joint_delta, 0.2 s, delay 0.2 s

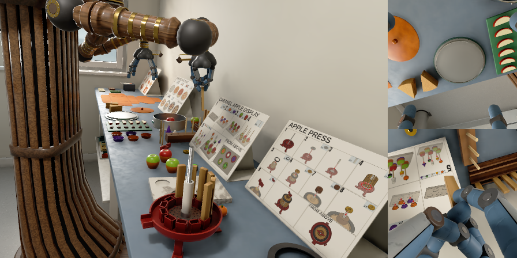R joints 21 83 -83 113 80 -90 38, 584 94 305, 12 17 -98, 61 77 20, 0, tips 0 34 121, 16 -2 180, -2 17 180, 18 0 148. L joints -49 -66 103 139 83 -116 138, 216 601 287, 0 0 -100, 71 -71 1, 195, tips 0 110 179, 110 0 179, 0 -110 179, -110 0 179. Torso joints 447. Base. Camera 495 -1229 479, 5 96 -28, 100 -2 9

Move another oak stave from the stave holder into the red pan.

R627493505600519476542500t500500501i490507495m507489494r501500499 L500500499499498500499500 B500500500
